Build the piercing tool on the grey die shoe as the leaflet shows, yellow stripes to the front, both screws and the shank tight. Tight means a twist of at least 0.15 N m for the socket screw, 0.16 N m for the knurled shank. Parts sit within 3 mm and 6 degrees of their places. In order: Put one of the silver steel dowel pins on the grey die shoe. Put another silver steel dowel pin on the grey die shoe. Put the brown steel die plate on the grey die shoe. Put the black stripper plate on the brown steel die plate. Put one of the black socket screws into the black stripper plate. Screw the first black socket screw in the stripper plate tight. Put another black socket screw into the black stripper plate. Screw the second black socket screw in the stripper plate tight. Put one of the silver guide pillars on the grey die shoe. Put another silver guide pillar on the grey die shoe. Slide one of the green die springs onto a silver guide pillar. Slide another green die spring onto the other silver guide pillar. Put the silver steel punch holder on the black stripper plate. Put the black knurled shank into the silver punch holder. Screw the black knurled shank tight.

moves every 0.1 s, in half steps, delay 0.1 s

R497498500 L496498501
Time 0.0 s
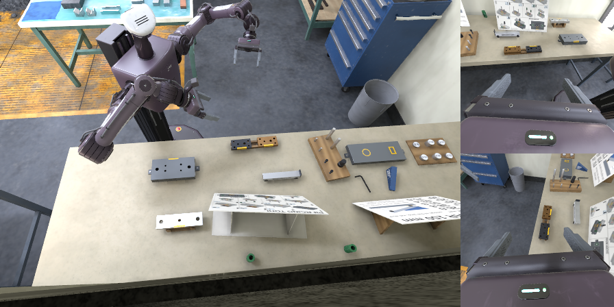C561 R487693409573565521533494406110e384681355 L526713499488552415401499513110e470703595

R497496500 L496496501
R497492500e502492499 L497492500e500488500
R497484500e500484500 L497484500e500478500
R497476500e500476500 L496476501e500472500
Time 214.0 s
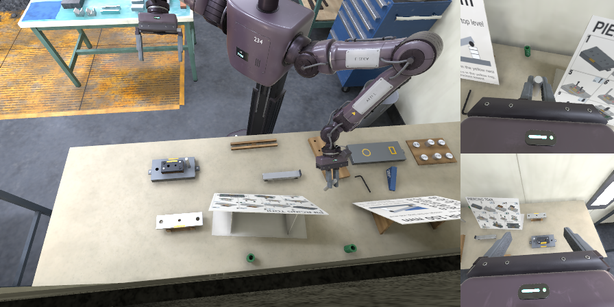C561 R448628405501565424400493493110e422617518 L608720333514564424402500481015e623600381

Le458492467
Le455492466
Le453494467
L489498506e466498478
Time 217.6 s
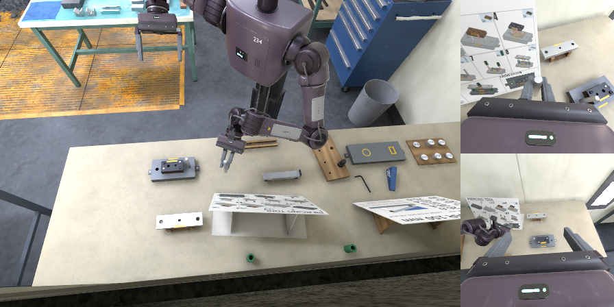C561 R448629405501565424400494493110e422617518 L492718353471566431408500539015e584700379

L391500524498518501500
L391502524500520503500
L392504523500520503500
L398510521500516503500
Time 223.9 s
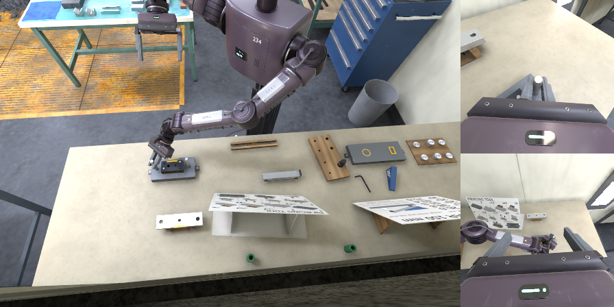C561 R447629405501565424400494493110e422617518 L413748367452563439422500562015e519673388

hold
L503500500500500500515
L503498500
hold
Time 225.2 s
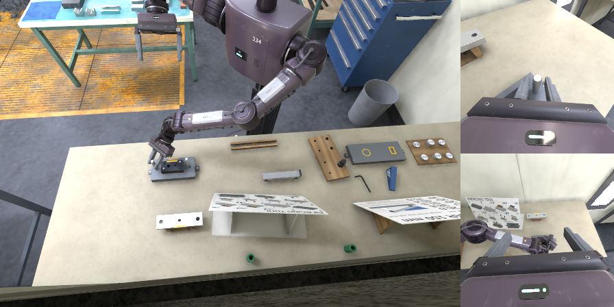C561 R447629405501565424400494493110e422617518 L415745370451563439422500562030e521673385

L537462530
L554460519502498499500
L574460505503496498500
L590460490503494498500
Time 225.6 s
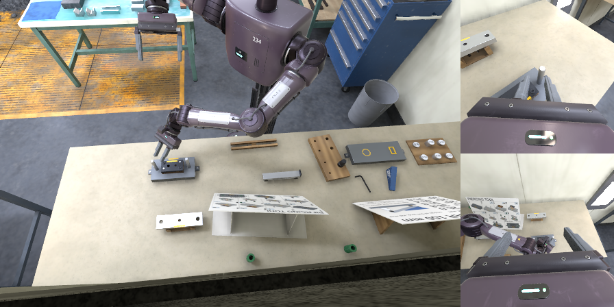C561 R447629405501565424400494493110e422617518 L426737374453564439421500561030e530674375

L602462479503494498500
L607464473502494499500
L606466469502494499500
L604468465503496498500
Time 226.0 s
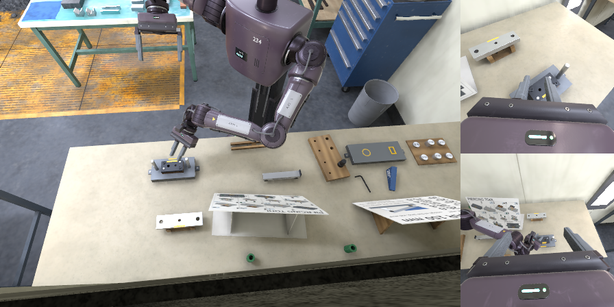C561 R448629405501565424400494493110e422617518 L448729369455565439419499558030e550680366

L603472464502496496520
L603476458500498497500
L603478454502502499500e607500483
L601482448502504499500e611470472
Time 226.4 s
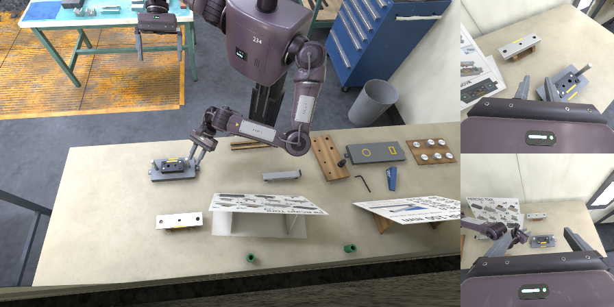C561 R447629405501565424400494493110e422617519 L470723360456567440419499558043e572683363

L598488445500506500500e614430465
L593492441500510500500e621400465
L591496438500514500500e628398487
L591498438498516501500
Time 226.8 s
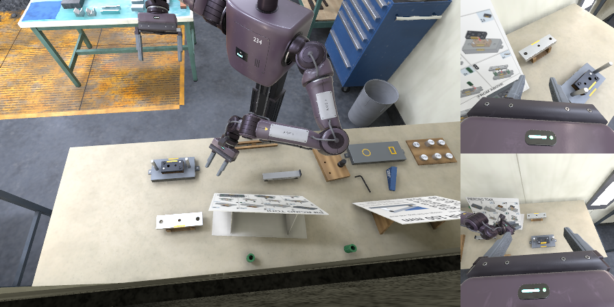C561 R448629405501565424400494493110e422617519 L491721347452567443423499564050e599665357

L590500440498516501500
L592498442497516502500
L592500447498514504500
L599498452498510504500
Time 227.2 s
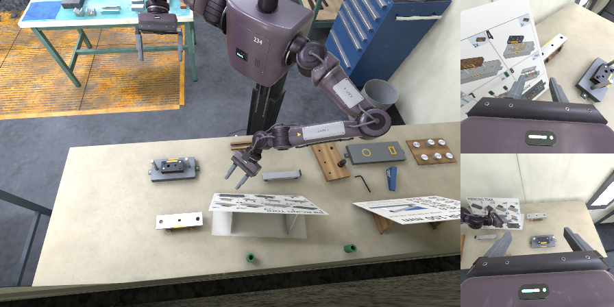C561 R448628405501565424400494493110e422617518 L511721334445565448431499573050e624649366

L601496458497506502500
L603494468497502502500
L608492477
L610488483498496501500
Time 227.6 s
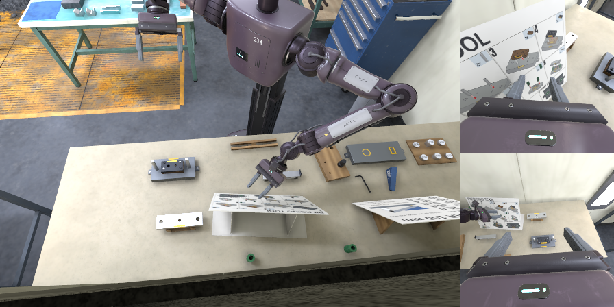C561 R448629405501566424400494493110e422617518 L534720326442563449433499574050e637635380

L609488486498492501500
L610488491498488501500e524452559
L610488491498486501500e522456561
L610488491498484501500
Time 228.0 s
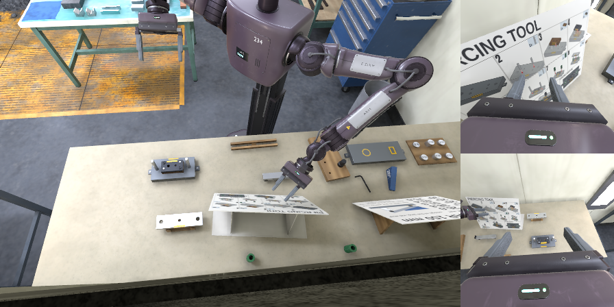C561 R448628405501566424400494493110e422617518 L558718323446562443427499569050e643623394

L613490491498482501500
L613492488498478501500
L612494484498474501500
L613500481500472500500e504486532
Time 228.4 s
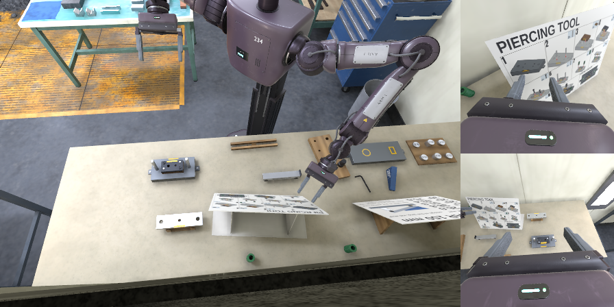C561 R448629405501565424400494493110e422617518 L583716320456561435417499556050e644615404

L614506475500468500500e505498524
L609514466500462500500e505510506
L605524457499458498500
L595538447499454498500
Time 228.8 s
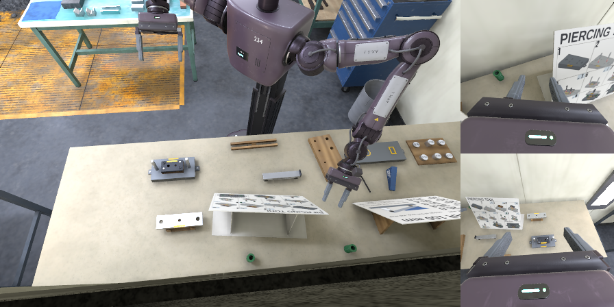C561 R448628405501565424400494493110e422617518 L610720311479561424404500527050e645616406

L584548438500450500500
L572556432500450500500
L561560428500450500500
L547562433502454499500
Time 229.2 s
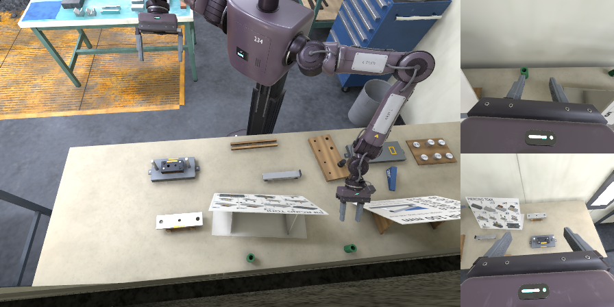C561 R448629405501566424400494493110e422617518 L626734295507562422401499490050e644627393

L534558438502460499500
L521550452499472498500
L512540466499482498500
L506528481
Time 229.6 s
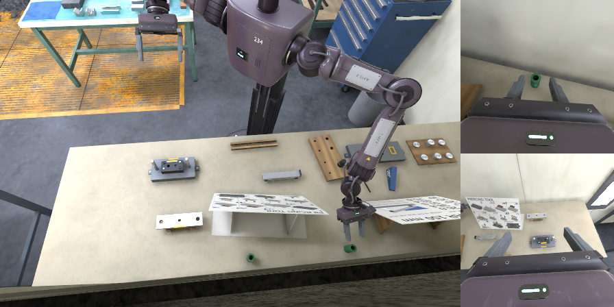C561 R448629404501566424400494493110e422617518 L630744286521562424404499472050e637638380

L503516490
L500508497
hold
hold
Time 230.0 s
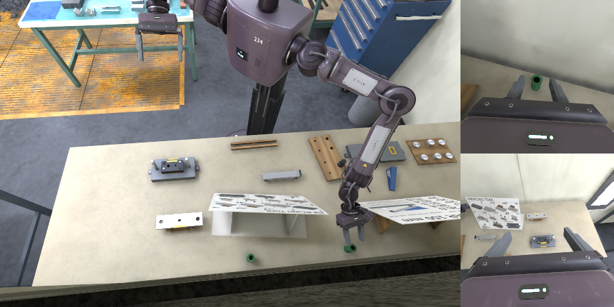C561 R448629405501566424400494493110e422617519 L631746284522562425404500471050e635640378

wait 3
L496498505
hold
L498496504
hold
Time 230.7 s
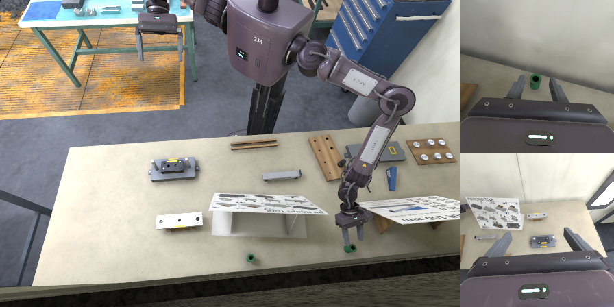C561 R448629405501566424400494493110e422617518 L630746284522562425404500472050e636640378

hold
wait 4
L503512498
L507528490500498500500
L510538483
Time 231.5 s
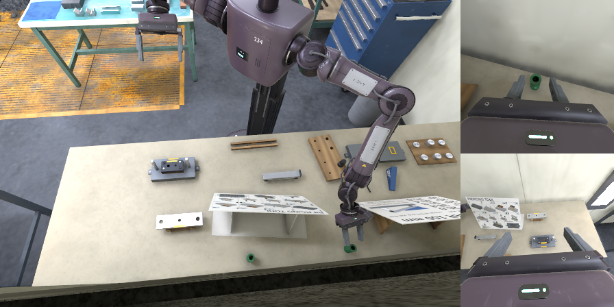C561 R448629405501565424400494493110e422617518 L631748283522562425404500471050e634642376

L509540478
L507534480
L505524486
L502510496
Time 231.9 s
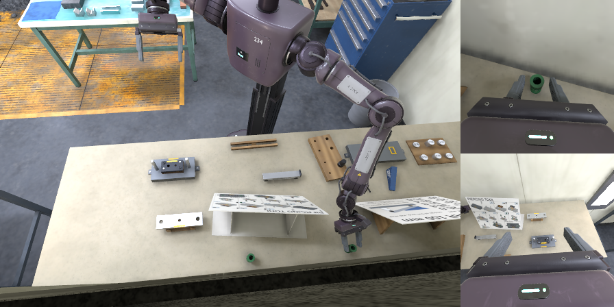C561 R448629404501566425400494493110e422617518 L633757278523562425404500471050e628649370

hold
hold
L500496503500500500460
L500498503500500500460
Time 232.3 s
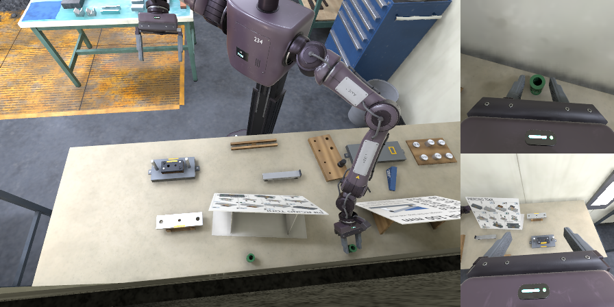C561 R448628405501565424400494493110e422617519 L633758278523562425404500471050e628649370

L500498503500500500460
hold
hold
L500496503499500498460
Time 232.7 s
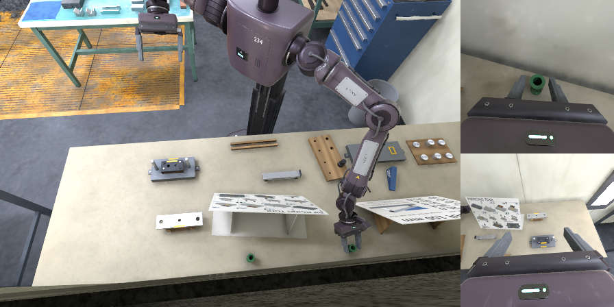C561 R448629405501566424400494493110e422617518 L633758278523562425404500471034e628649370

hold
hold
hold
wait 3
L499480506500502500500
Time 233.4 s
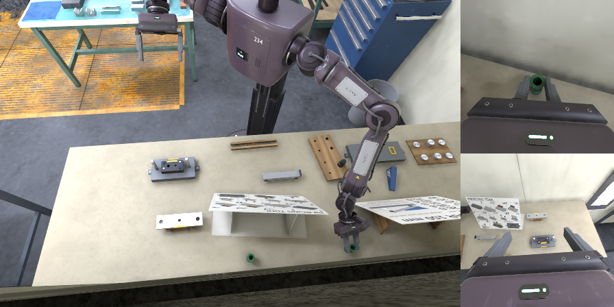C561 R448629405501566424400494493110e422617519 L633758278523562425404500471030e628649370

L496462515500506500500
L489448536500516500500
L480442557498526501500
L472438576498534501500e552446566
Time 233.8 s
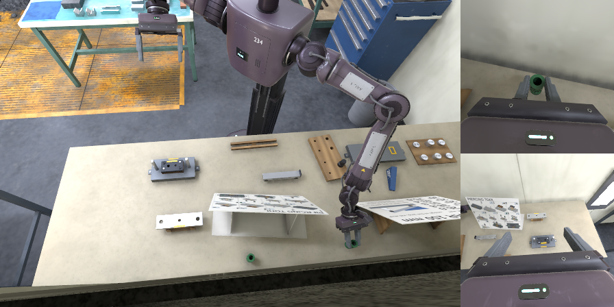C561 R448629405501566424400494493110e422617519 L630748285515562423402500482030e636640378

L463436585500542500500e546442575
L456438588501546502500e534442569
L450440587500548500500e523438565
L443440584498548501500e513444555
